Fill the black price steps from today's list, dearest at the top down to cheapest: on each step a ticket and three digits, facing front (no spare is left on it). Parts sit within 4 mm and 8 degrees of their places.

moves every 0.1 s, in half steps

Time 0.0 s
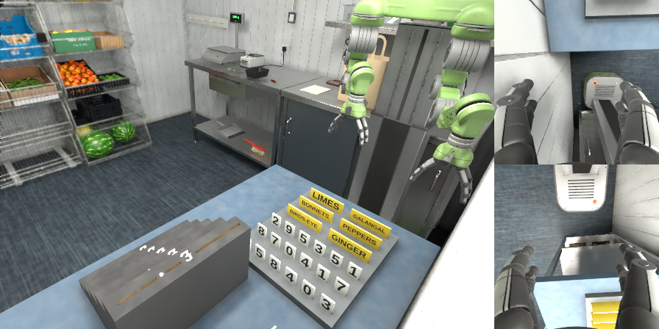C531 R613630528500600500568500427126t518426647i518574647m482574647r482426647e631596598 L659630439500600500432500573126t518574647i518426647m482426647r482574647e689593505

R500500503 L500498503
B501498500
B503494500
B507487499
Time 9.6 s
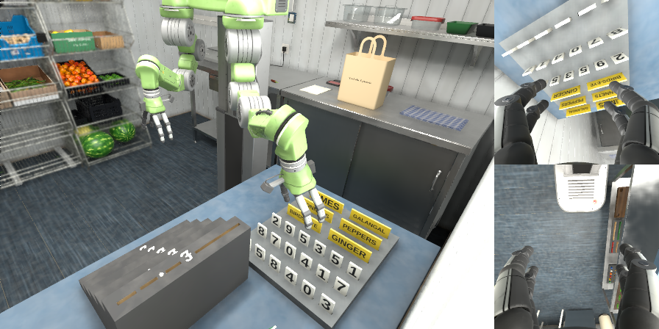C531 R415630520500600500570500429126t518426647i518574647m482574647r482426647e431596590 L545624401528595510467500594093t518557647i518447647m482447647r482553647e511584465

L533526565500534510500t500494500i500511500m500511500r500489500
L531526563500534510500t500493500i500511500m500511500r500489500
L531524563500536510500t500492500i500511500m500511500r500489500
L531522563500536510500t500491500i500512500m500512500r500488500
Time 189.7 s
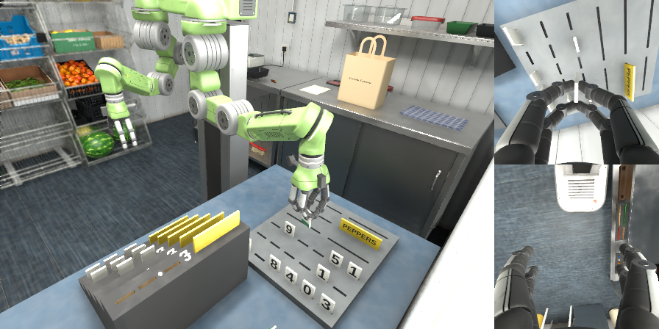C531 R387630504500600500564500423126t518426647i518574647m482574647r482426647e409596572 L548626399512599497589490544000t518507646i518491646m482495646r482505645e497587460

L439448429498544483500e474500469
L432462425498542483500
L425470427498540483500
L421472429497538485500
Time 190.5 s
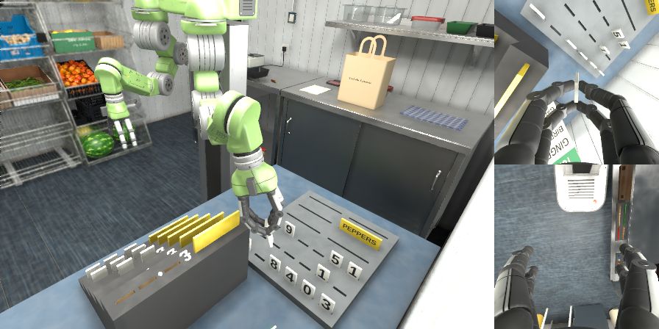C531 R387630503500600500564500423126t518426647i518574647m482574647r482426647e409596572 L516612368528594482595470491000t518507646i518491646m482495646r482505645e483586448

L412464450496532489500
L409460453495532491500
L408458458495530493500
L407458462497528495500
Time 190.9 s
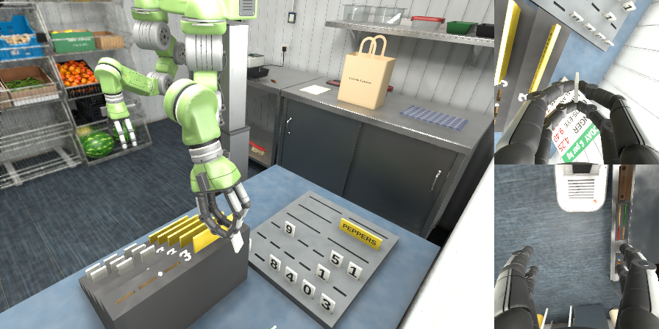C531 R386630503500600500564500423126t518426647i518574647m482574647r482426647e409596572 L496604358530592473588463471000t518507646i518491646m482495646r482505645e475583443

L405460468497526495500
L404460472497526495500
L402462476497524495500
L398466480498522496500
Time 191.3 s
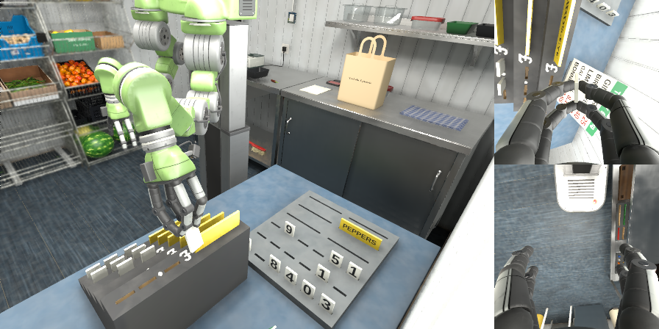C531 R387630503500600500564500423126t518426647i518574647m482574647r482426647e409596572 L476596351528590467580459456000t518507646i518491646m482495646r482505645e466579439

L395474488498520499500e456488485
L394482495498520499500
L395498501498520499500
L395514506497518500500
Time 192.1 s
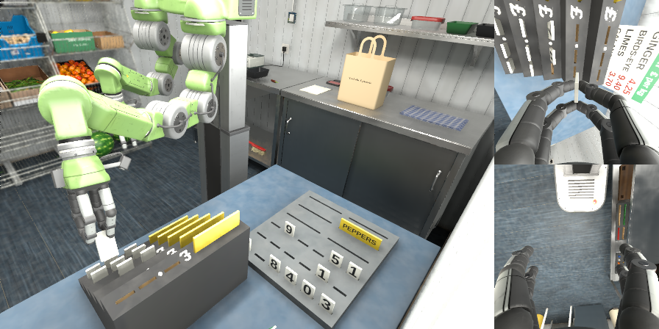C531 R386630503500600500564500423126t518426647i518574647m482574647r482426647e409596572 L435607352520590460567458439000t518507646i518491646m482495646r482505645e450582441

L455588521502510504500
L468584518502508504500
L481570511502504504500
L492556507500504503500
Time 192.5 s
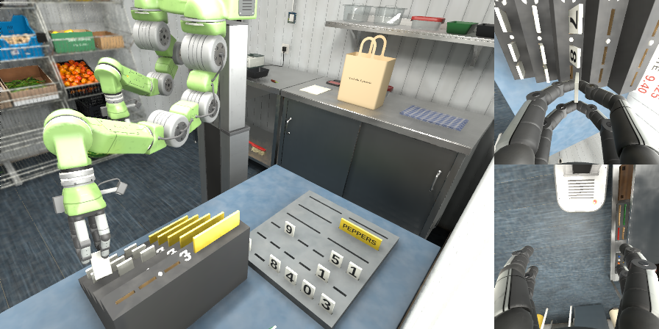C531 R387630503500600500564500423126t518426647i518574647m482574647r482426647e409596572 L428624355516591461565460435000t518507646i518491646m482495646r482505645e449591445

L498538503500502503500
L500526503
L502512501
hold
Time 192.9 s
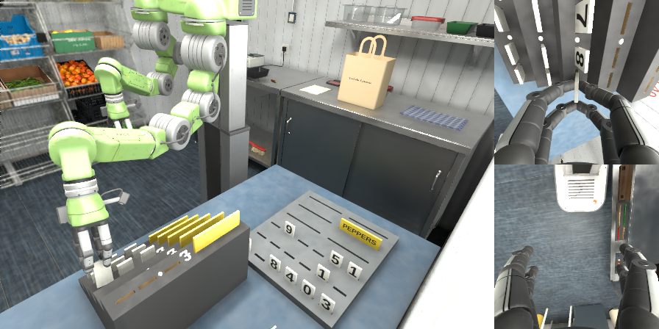C531 R387630503500600500564500423126t518426647i518574647m482574647r482426647e409596572 L428629355515591461565461435000t518507646i518491646m482495646r482505645e449594447

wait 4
L502498504
hold
hold
L500496503
hold
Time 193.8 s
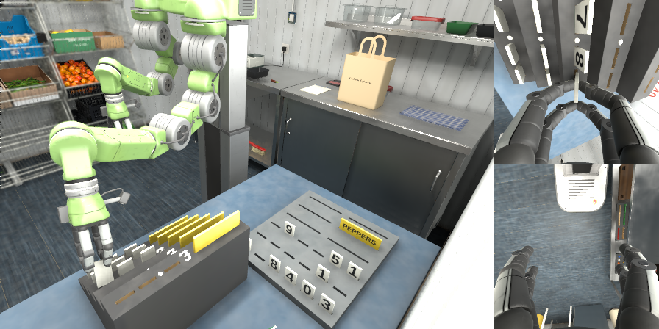C531 R387630503500600500564500423126t518426647i518574647m482574647r482426647e409596572 L428629355515591461565461435000t518507646i518491646m482495646r482505645e450594447

L500498503
L503502502500502503500
L504506501502504504500
L503504505
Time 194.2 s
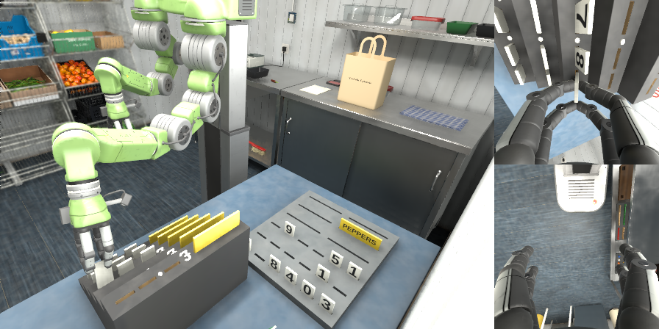C531 R386630503500600500564500423126t518426647i518574647m482574647r482426647e409596572 L429630355513591461565463433000t518507646i518491646m482495646r482505645e450595447

L503502510503500502500
L505500504513498506500
L509500492527496511500
L511502483534496515500
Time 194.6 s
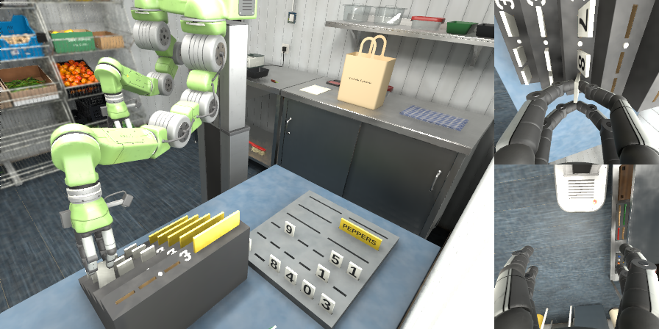C531 R386630504500600500564500423126t518426647i518574647m482574647r482426647e409596572 L430630354508596474568475431000t518507646i518491646m482495646r482505645e451591443

L512506479536496516500
L510512477537498514500
L509514479534498512500
L506512489521500509500
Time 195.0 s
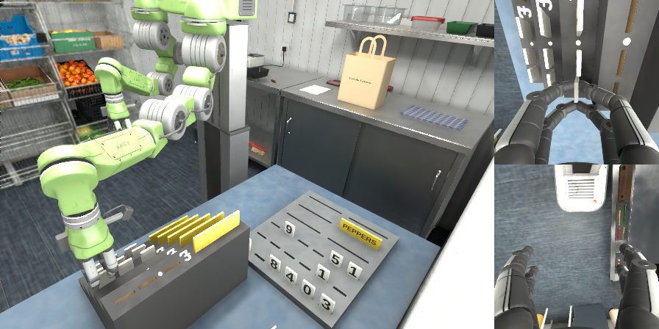C531 R387630503500600500564500423126t518426647i518574647m482574647r482426647e409596572 L431633350499600499570500429000t518507646i518491646m482495646r482505645e452576427

hold
L501496506500500500500
hold
hold
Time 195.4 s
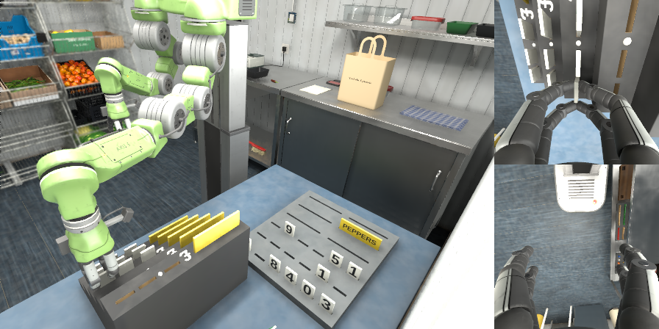C531 R387630503500600500564500423126t518426647i518574647m482574647r482426647e409596572 L431633350498600500570501429000t518507646i518491646m482495646r482505645e452574425

Lt500487494i500520490m500518490r500483491
Lt500495498i500507497m500506497r500494497
Lt500501500i500499500m500499500r500501500
Lt500501500i500499500m500499500r500501500
Lt500502500i500499500m500498500r500501500
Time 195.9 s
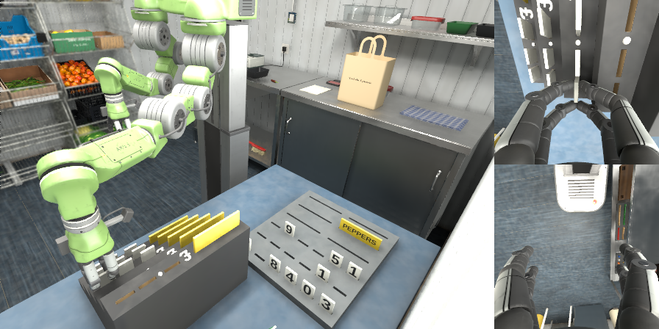C531 R387630503500600500564500423126t518426647i518574647m482574647r482426647e409596572 L431633350498600500570501429004t518509647i518489647m482493646r482507646e452574425

Lt500502500i500498500m500498500r500502500
Lt500503500
hold
Lt500501500m500496500r500503500
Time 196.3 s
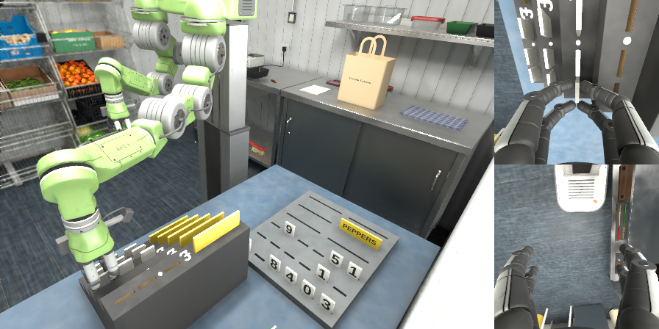C531 R387630503500600500564500423126t518426647i518574647m482574647r482426647e409596572 L431634350498600500570501429008t518512647i518488647m482491646r482509646e452574425

Lr500503500
L500496503t500502500i500498500m500495501r500505501
L499492504
L499484504t500503500i500498500m500497500r500504501
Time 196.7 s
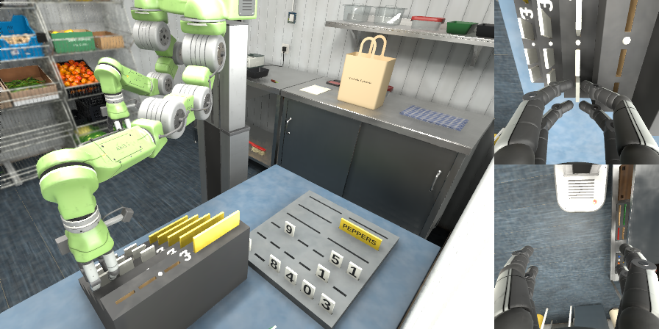C531 R387630503500600500564500423126t518426647i518574647m482574647r482426647e409596572 L431633350498600500570501429011t518514647i518486647m482487647r482513646e452574425

L503464502500496500500i500498500m500497500r500504500
L511442499500492500500i500498500r500502500
L537428489500482500500t500501500
L563430481500472500500e526468480
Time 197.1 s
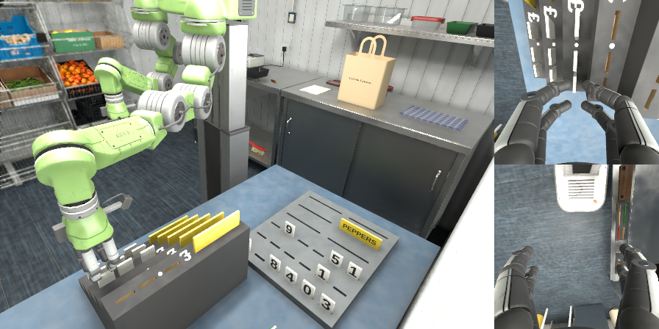C531 R386630503500600500564500423126t518426647i518574647m482574647r482426647e409596572 L435623349498600500575501434015t518515647i518484647m482484647r482516647e454568424

L586442476500466500500e539478477
L601460478500462500500
L611476483500460500500
L613488493501460498500e553500491
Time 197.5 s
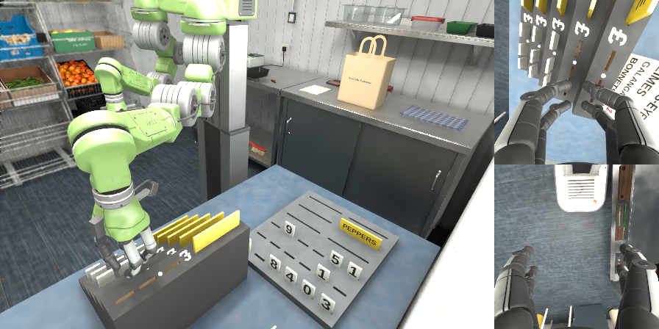C531 R387630503500600500564500423126t518426647i518574647m482574647r482426647e409596572 L455614344498600499590501456016t518516647i518484647m482484647r482516647e464564420

L613496503501458498500
L612502510498456499500
L612510520498456499500
L610516529501454498500
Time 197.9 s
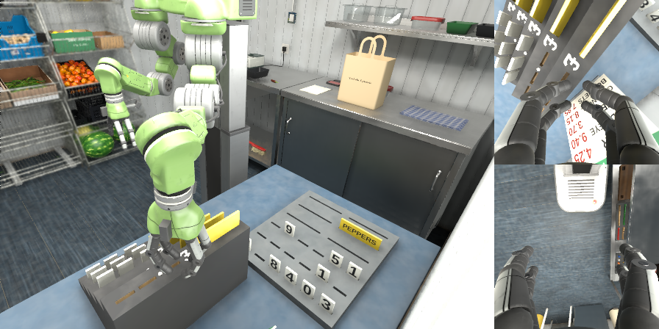C531 R387630503500600500564500423126t518426647i518574647m482574647r482426647e409596572 L479615345499600499599501486016t518516647i518484647m482484647r482516647e475566422

L607520536501454498500
L603524544501456498500
L597530552501456498500
L592534558501456498500e539540541
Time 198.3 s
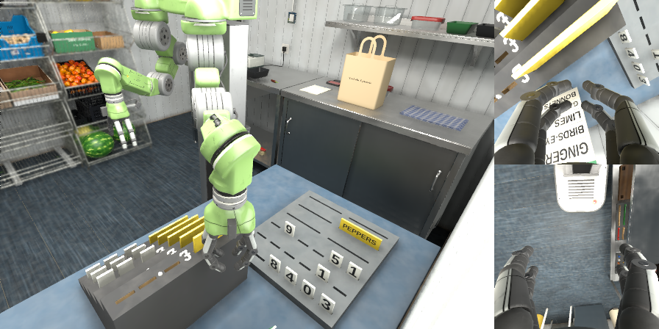C531 R387630503500600500564500423126t518426647i518574647m482574647r482426647e409596572 L501620354499600500598501520016t518516647i518484647m482484647r482516647e485570428

L587538564500456500500
L580544569500458500500
L574548574501460498500
L567554574501460498500
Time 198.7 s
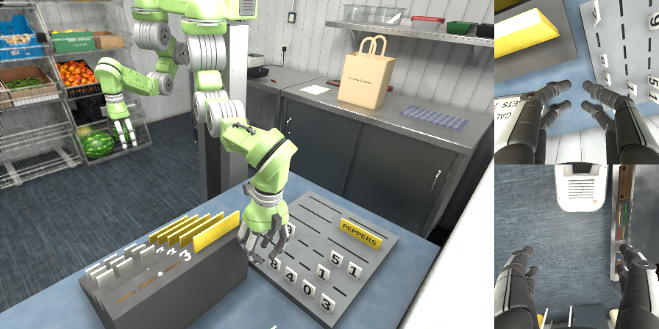C531 R387630503500600500564500423126t518426647i518574647m482574647r482426647e409596572 L518630368500600499587501549016t518516647i518484647m482484647r482516647e491580439

L556558570501464498500
L546562565501468498500
L528558548500476500500
L516548531500484500500
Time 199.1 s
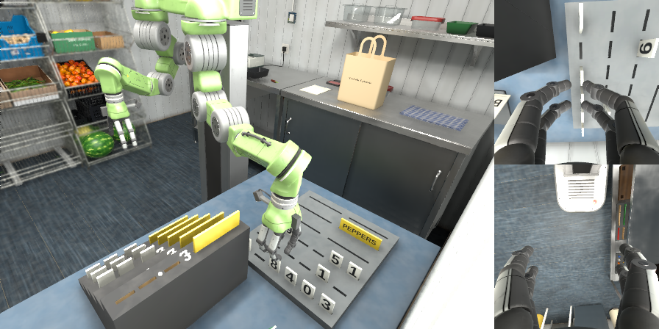C531 R387630503500600500564500423126t518426647i518574647m482574647r482426647e409596572 L528643380500600500573500568016t518516647i518484647m482484647r482516647e493588449

L508536516500490500500
L502526507
L500512503
L500502503
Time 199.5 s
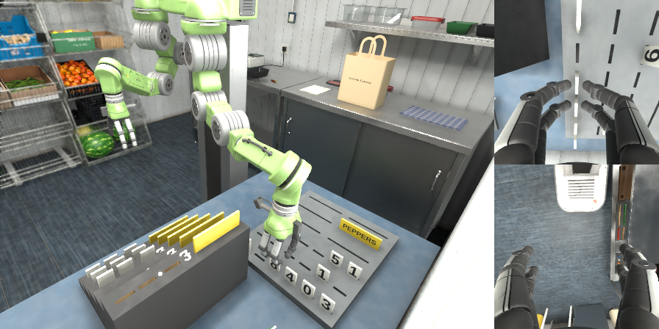C531 R387630503500600500564500423126t518426647i518574647m482574647r482426647e409596572 L529649382500600500570500571016t518516647i518484647m482484647r482516647e493591451

hold
hold
L499512502
L499528502i500501500m500501500
L499530502t500496499i500506498m500506498r500494498
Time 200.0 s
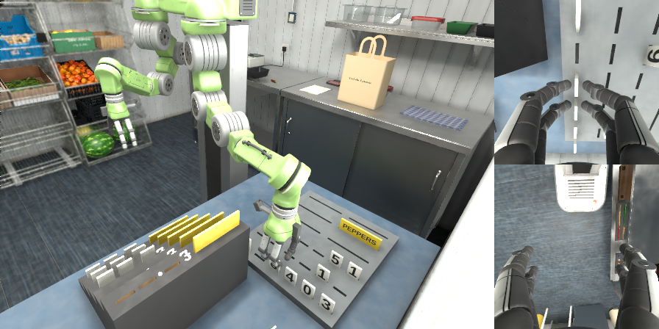C531 R387630503500600500564500423126t518426647i518574647m482574647r482426647e409596572 L529652382500600500570500571016t518516647i518484647m482484647r482516647e493593451

L499524502t500498500i500502500m500502500r500499500
L500512503t500496499i500506498m500506498r500494498
L500504503t500501501i500498501m500498501r500502501
hold
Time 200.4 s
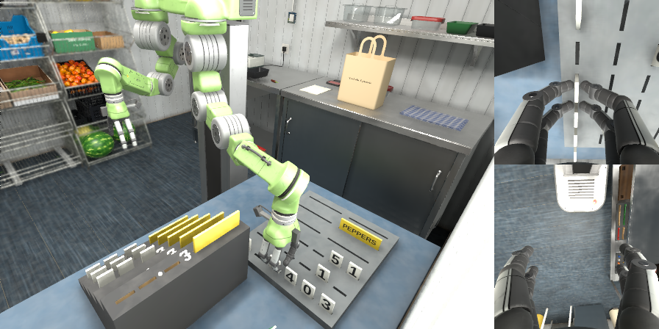C531 R387630503500600500564500423126t518426647i518574647m482574647r482426647e409596572 L529655382500600500570500571009t518513646i518488646m482488646r482512646e493594451

Lt500499500i500500501m500500501r500500501
Lt500495500i500504501m500504501r500496501
Li500505500m500505500
Lt500495500i500506500m500505500r500495500
Lt500495500i500506500m500506500r500494500
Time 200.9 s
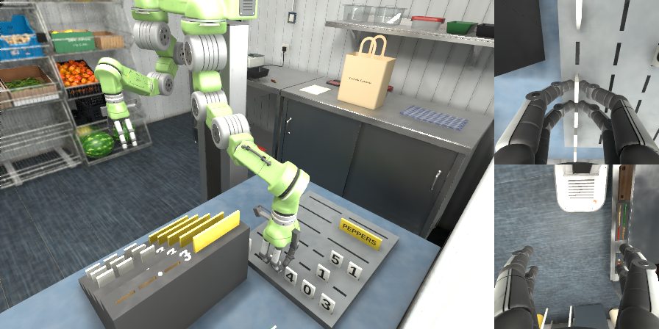C531 R387630503500600500564500423126t518426647i518574647m482574647r482426647e409596572 L529655382500600500570500571004t518510647i518490647m482491647r482510647e493594451

Lt500496499i500506498m500505498r500495498
Lt500490495i500516492m500513493r500486493
Lt500484491i500525485m500521487r500478487
Lt500482490i500526484m500523486r500477486
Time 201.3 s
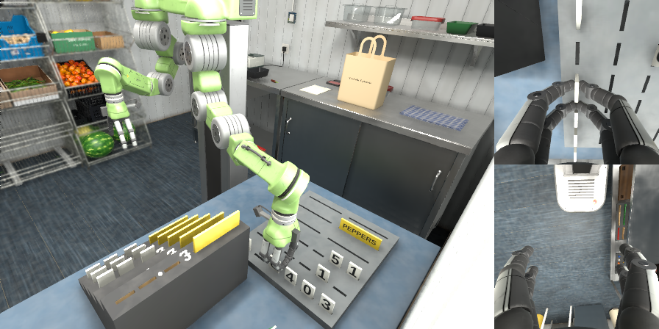C531 R387630503500600500564500423126t518426647i518574647m482574647r482426647e409596572 L529655382500600500570500571000t518508646i518492647m482495645r482505645e493594451

Lt500481490i500527485m500523487r500476486
Li500526485
Lr500477487
hold
L499492502
L499484502
L500482503
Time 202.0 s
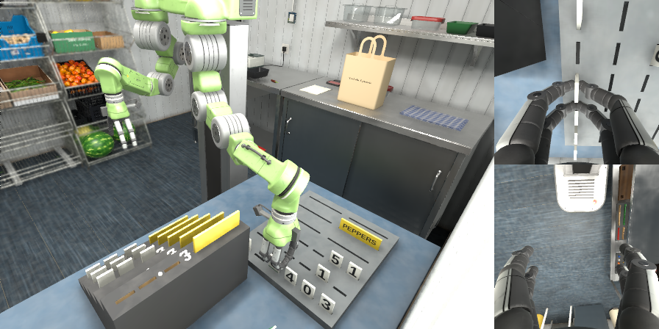C531 R387630503500600500564500423126t518426647i518574647m482574647r482426647e409596572 L529654382500600500570500571000t518508646i518492647m482495645r482505645e493593451

L500482503
L500482503
L500480503
L500478503
